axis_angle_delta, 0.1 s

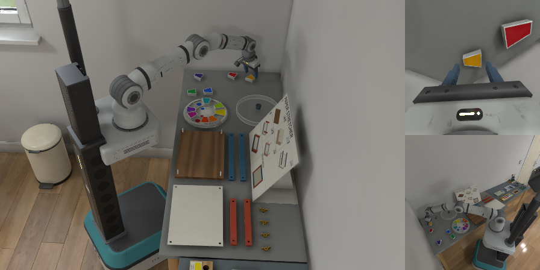R 859 105 48, 26 4 -97, -15 99 0, 62. Base. Camera -451 -1340 1414, 41 60 -69, 83 -55 1

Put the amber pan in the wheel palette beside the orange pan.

position: 0.0 -0.1 -0.4; rotation: 0.38 -0.44 -0.81 0.2
base: 0.0 0.0 0.0
